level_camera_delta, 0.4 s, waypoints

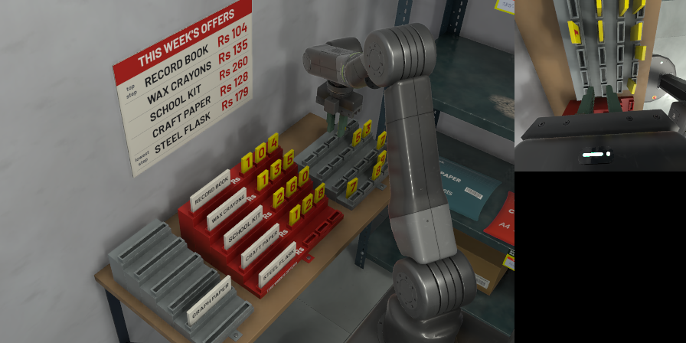R 206 966 1249, 0 100 -1, 77 0 -64, 22. Base. Camera 1129, 0 67 75, 100 0 0

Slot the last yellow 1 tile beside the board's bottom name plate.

R533521598501499500500 B500500500
